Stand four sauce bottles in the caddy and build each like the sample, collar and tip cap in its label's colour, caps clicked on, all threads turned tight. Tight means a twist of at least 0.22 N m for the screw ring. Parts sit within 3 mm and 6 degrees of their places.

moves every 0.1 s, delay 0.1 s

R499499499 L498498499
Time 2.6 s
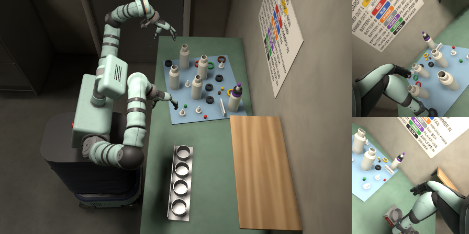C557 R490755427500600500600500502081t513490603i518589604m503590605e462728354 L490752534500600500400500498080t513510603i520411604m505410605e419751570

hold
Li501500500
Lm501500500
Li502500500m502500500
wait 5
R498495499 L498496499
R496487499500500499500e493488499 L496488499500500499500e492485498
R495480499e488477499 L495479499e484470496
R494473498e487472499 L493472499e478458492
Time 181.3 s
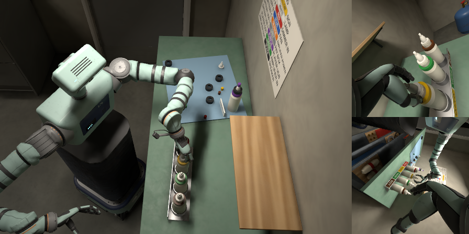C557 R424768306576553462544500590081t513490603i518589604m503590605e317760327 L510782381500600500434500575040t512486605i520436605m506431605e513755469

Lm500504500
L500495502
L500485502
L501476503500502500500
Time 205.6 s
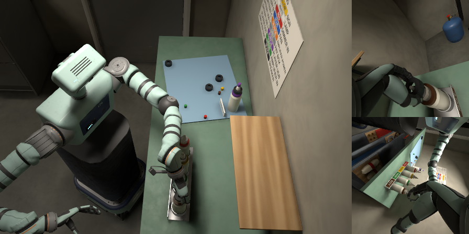C557 R424768306576553462545500590081t513490603i518589604m503590605e317760328 L506779336500600500449500586037t514486605i520437605m506436605e495754428

Lt500479495
hold
L500499503
hold
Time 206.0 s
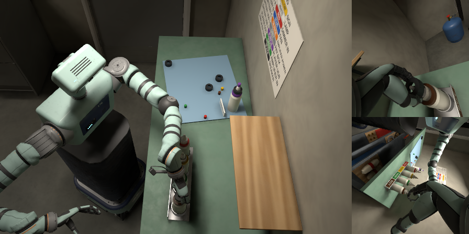C557 R424768306576553462544500590081t513490603i518589604m503590605e317760328 L507779336500600500449500586037t512486605i520437605m506436605e495754428

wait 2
L499498503
L497498503
L497500503
L498503502
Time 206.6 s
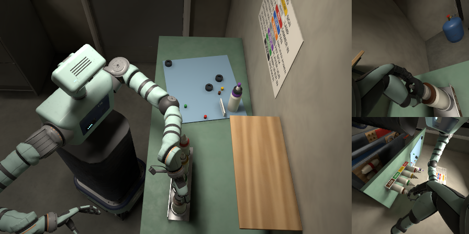C557 R424768306576553462544500590081t513490603i518589604m503590605e317760328 L506779337500600500449500586037t512486604i520437605m506436605e495755429

L499504502
L500504502
L500504502
L499504501t503479495
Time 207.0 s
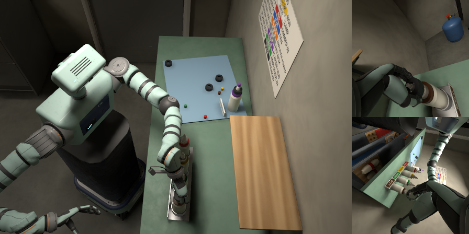C557 R424768306576553462544500590081t513490603i518589604m503590605e317760328 L506782337500600500449500586037t512486604i520437605m506436605e495757429

L499503501
L499503502
L499503502
L500502502
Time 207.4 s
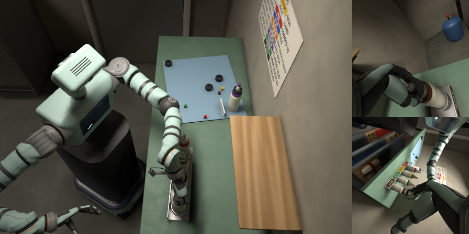C557 R424768306576553462544500590081t513490603i518589604m503590605e317760328 L506784337500600500449500586037t513486605i520436605m506436605e495758429

L500502502
hold
L499499501
hold
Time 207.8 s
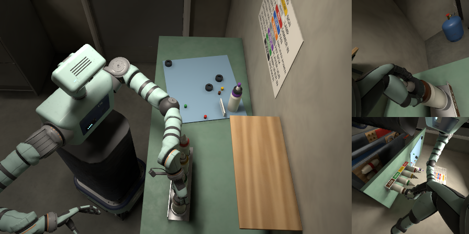C557 R424768306576553462544500590081t513490603i518589604m503590605e317760328 L506785337500600500449500586037t513486604i520436605m506436605e495758429

hold
Lt501480496
Lt500490499i499505500m500505499
Lt500501500i500499500m500500501
Lm500499500
Lt500501500i500498500m500498500
Lt500501500i500498500m500498500
Lt500503500i500497500m500497500
Lt500508500i500492500m500492500
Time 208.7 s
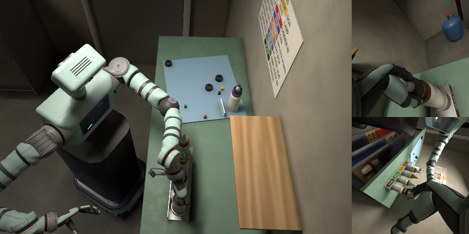C557 R424768306576553462544500590081t513490603i518589604m503590605e317760327 L506785337500600500449500586045t513490605i520433606m506433606e495758429

Li500492500m500492500
hold
hold
hold
hold
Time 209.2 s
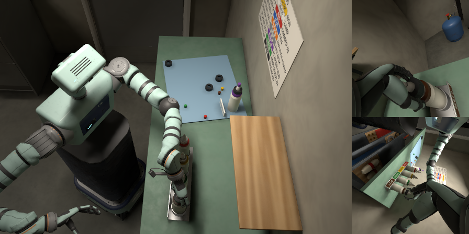C557 R424768306576553462544500590081t513490603i518589604m503590605e317760328 L506785337500600500449500586058t513496605i520426606m506426606e495758429

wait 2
L500491502
L500481502
L500471504500499501500
L501462507500498501500
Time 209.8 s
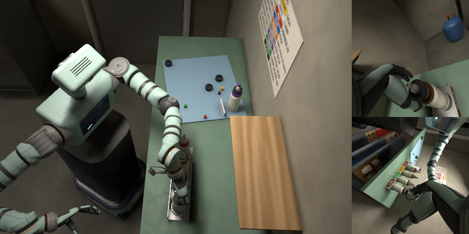C557 R424768306576553462544500590081t513490603i518589604m503590605e317760328 L506778337500600500448499586058t513496605i520426606m506426606e495754429

L506463518500497500500
L513470533500496500500
L518480543500496500500
L519490549500496500500
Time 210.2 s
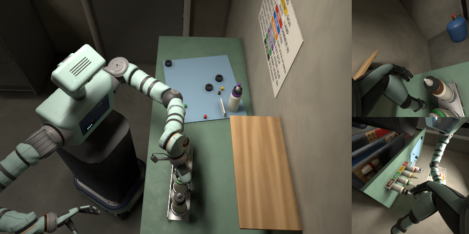C557 R424768306576553462544500590081t513490603i518589604m503590605e317760327 L511765349500600500444500583058t513496605i520425606m506425606e502750438

L519497551500496500500
L519503550501496501500
L517507550501496501500
L516510550501496500500
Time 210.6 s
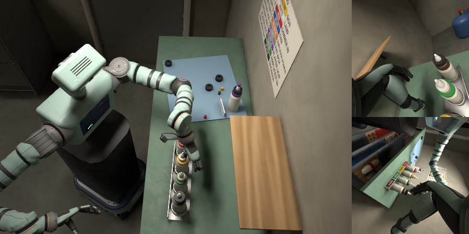C557 R424768306576553462544500590081t513490603i518589604m503590605e317760328 L521767373500600499438501579058t513496605i520425606m506425606e511753457

L516513550501497500500
L515515550501497501500
L514516550501496501500
L513517550501497501500
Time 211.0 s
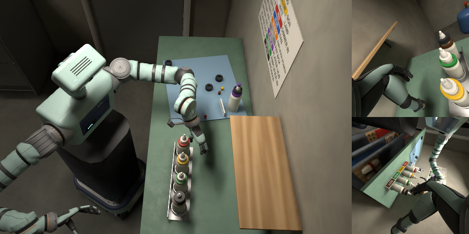C557 R424768307576553462544500590081t513490603i518589604m503590605e317760328 L527773392500600500435501576058t513496605i520425606m506425606e514758479

L512517550501497501500
L512518550501497500500
L512518549500497500500e488511546
L511518550500497501500e485510546
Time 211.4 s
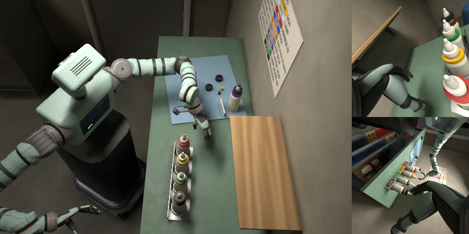C557 R424768307576553462544500590081t513490603i518589604m503590605e317760328 L533782416500600499431501572058t513496605i520425606m506425606e510762501

L511518550501497501500
L510518549
L509517549501498500500
L509516550501497500500
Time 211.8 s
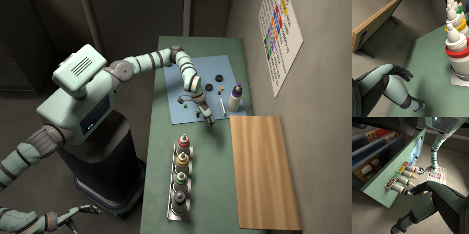C557 R424768307576553462544500590081t513490603i518589604m503590605e317761327 L537789435500600500429500570058t513496605i520425606m506425606e501762521

L509516550e472492537
L509516549500498500500e472491532
L509516549500498500500e471489530
L509516550501498500500e473491525
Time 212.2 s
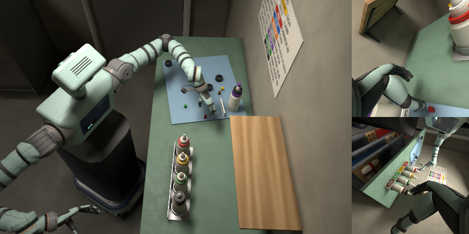C557 R424768307576553462544500590081t513490603i518589604m503590605e317760327 L542796457500600499427501568058t513496605i520425606m506425606e488758537

L508515550501498500500e474499522
L508515550501498500500e476509518
L508515551501498501500e477518515
L508514551501498501500
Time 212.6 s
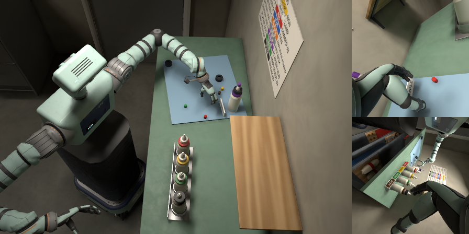C557 R425768307576553462544500590081t513490603i518589604m503590605e317760327 L547804481500600499425500566058t513496605i520425606m506425606e477761546

L507515551501498500500
L507515550
L507514548
L507513545501499501500
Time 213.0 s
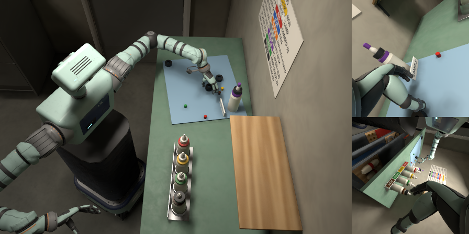C557 R424768307576553462544500590081t513490603i518589604m503590605e317760327 L550809501500600500424500565058t513496605i520425606m506425606e469769549

L505512536
L502509524500499500500
L501505513
hold
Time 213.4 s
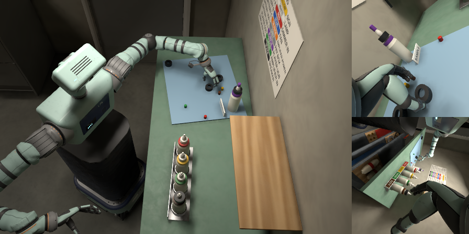C557 R425768307576553462544500590081t513490603i518589604m503590605e317760327 L552814512500600499423500564058t513496605i520425606m506425606e466772550

hold
hold
L499499500
hold
L498499499
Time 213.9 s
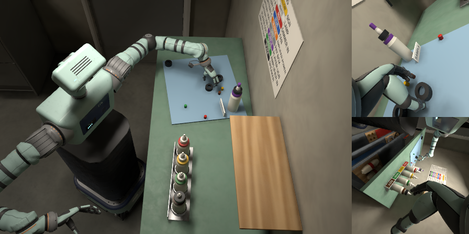C557 R425768307576553462544500590081t513490603i518589604m503590605e317760327 L553814512500600500423500564058t513496605i520425606m506425606e466773550

L498499498
hold
hold
hold
L499505501
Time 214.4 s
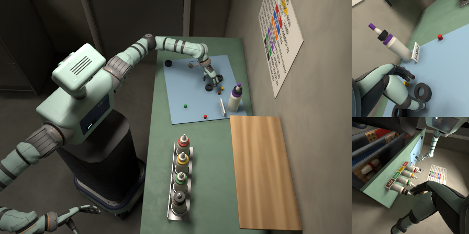C557 R424768307576553462544500590081t513490603i518589604m503590605e317760327 L552814512500600500423500564058t513496605i520425606m506425606e466773550

L500512501
L501515500
L500516500501500500500
L499514500
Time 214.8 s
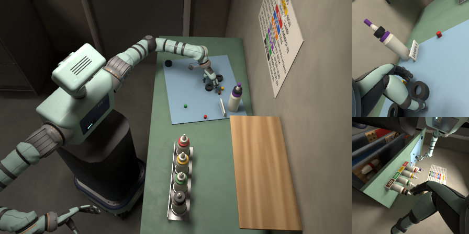C557 R424768307576553462544500590081t513490603i518589604m503590605e317760327 L553820512499600500423500564058t513496605i520425606m506425606e467776548

L499510500
L499504500
hold
hold
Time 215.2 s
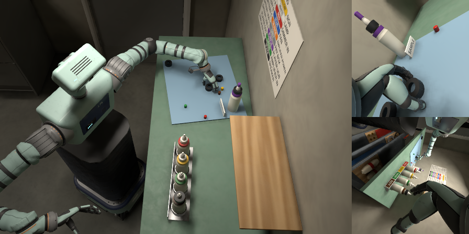C557 R424768307576553462544500590081t513490603i518589604m503590605e317760327 L553824512500600501423499564058t513496605i520425606m506425606e466778548

Lt500498500i500502500m500503500
Lt500496500i500504500m500505500
Lt500496500
Lt499496500i500504500m500506500
Lt499496500i500504500m500506500
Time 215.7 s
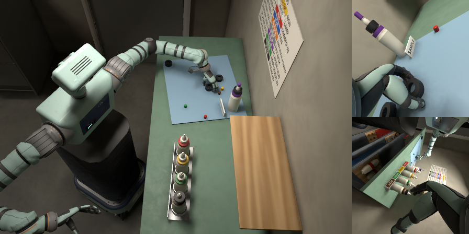C557 R424768307576553462544500590081t513490603i518589604m503590605e317760327 L553824512500600501423499564050t513493605i520430606m506431606e466778548

Lt500496500i500505500m500506499
Lt500496500i500505500m500506499
Lt500496500i500505500m500506500
Lt500501500i500506500m499500500
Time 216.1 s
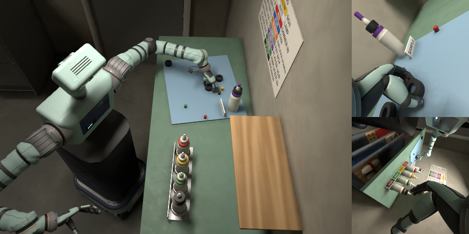C557 R425768307576553462544500590081t513490603i518589604m503590605e317760327 L553824512500600501423499564041t513490605i520435606m506437606e466778548

Li500506500m500499500
Li500506500
Lt500494499i499502499m500504499
Lt501485498i499504498m500507498
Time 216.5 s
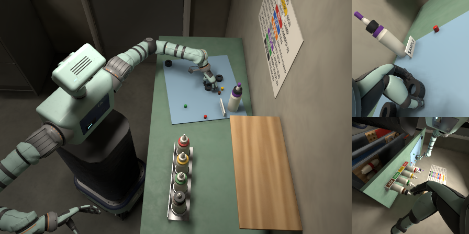C557 R424768307576553462544500590081t513490603i518589604m503590605e317760327 L553824512500600501423499564040t512491605i520440606m505437605e466778548

Lt502479497i499507498m500510497
Li499509498
Lt501481497i499510498m499510497
L499497500t501484498i499508499m499509498
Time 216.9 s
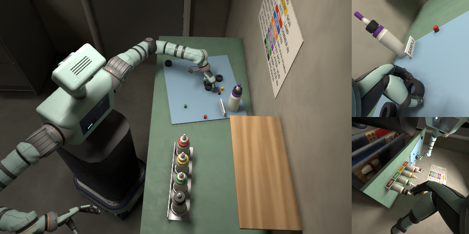C557 R425768307576553462544500590081t513490603i518589604m503590605e317760327 L553824512500600501423499564037t513489604i520439605m505438605e466778548

L498491495499501499500t501485498m500508498
L497484488499502499500m500508498
L495479474500504500500
L494477461500505500500
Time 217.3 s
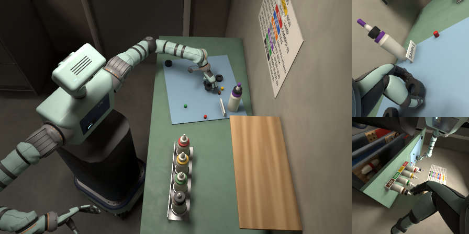C557 R424768307576553462545500590081t513490603i518589604m503590605e317760327 L551817503500600500426500567037t513489604i520439605m505438605e468775548

L492476455500505500500t501483498
L491475453499506500500t501481497i499509498m500509497e515487495
L491474453499506500500t501479496i499510498m500510497e519485492
L491474453499505500500t501478496i499511498m500511497e520482491
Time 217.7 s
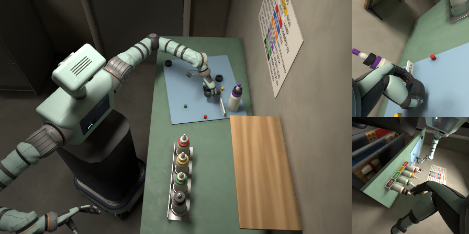C557 R425768307576553462545500590081t513490603i518589604m503590605e317760327 L548808485500600500431500573037t513489605i520439605m506438605e474768546

L490472454499505500500e521479489
L489472454499504500500e522480486
L489472454499504500500
L489472455499504500500
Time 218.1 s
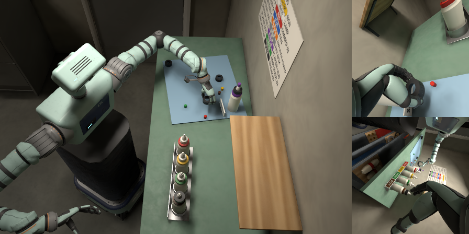C557 R424768307576553462545500590081t513490603i518589604m503590605e317759327 L543797464500600500436500577037t513489605i520440606m506439605e484758540

L489472454499503500500
L489472454499503500500
L488472454499503500500
L487473454e529508465
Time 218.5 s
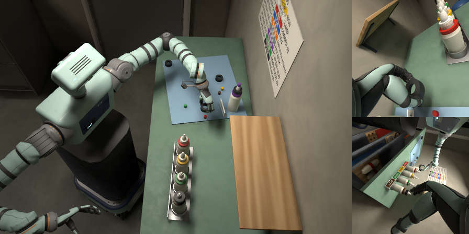C557 R425768307576553462545500590081t513490603i518589604m503590605e317760327 L538785444500600500440500580037t513489605i520440606m506439605e496756529

L486474454499502500500
L486475454
L485475454
L484477454499501500500
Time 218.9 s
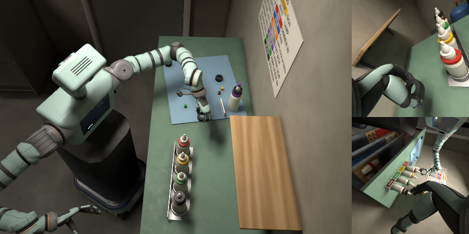C557 R425768307576553462545500590081t513490603i518589604m503590605e317760327 L531774420500600500441500581037t513489605i521440606m506439605e507756511

L484479453
L484481453
L483483452
L482485452e507493448
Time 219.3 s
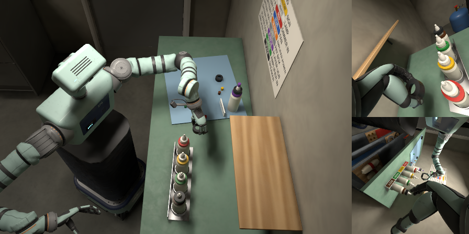C557 R424768307576553462545500590081t513490603i518589604m503590605e317760327 L525767401500600500442499581037t513489605i521440606m506439605e513752489

L482488452499499499500e503494448
L481491452499498499500e499493449
L481495452499498500500e495494450
L481500452499498500500e492497451
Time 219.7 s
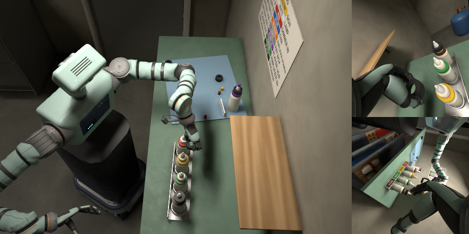C557 R424768306576553462545500590081t513490603i518589604m503590605e317760328 L517763379500600501440499580037t513489605i521440606m506439605e513748466

L481506453499498500500t503478496
L482513457499498500500
L487520469498497500500
L492526483
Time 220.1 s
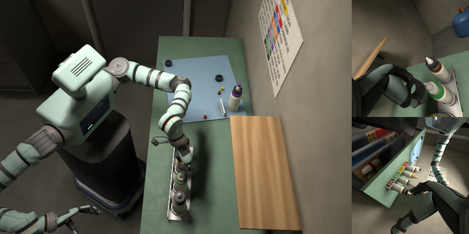C557 R424768306576553462545500590081t513490603i518589604m503590605e317760327 L509769360500600501437499577037t514489605i521440606m506439605e508748448

L497525495499498500500
L500519501t501481497i499509498m499509498
L500510502t500484498i499507498m499507498
L499502501
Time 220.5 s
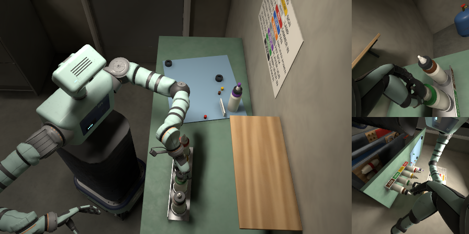C557 R424768307576553462544500590081t513490603i518589604m503590605e317760327 L508778359500600500435500576037t514489605i521440606m505439606e507754447

hold
hold
hold
hold
L501498503
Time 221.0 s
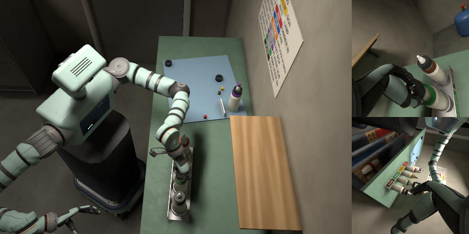C557 R424768306576553462544500590081t513490603i518589604m503590605e317760327 L508778358500600500435500576037t513489605i520440605m505439605e507754447

hold
L500498503
hold
hold
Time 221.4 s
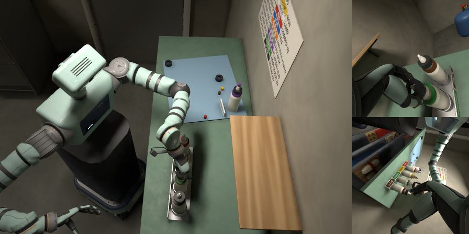C557 R424768306576553462544500590081t513490603i518589604m503590605e317760327 L508778359500600500435500576037t513489605i520440605m505439605e508754448

hold
L499499500
L499499499
L499500499
L499502500
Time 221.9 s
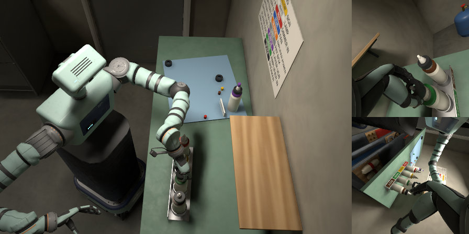C557 R424768306576553462544500590081t513490603i518589604m503590605e317760327 L508778358500600500435500576037t513489605i520440605m505439605e507754447

L500503502
L500504502
L500504502
L499504501
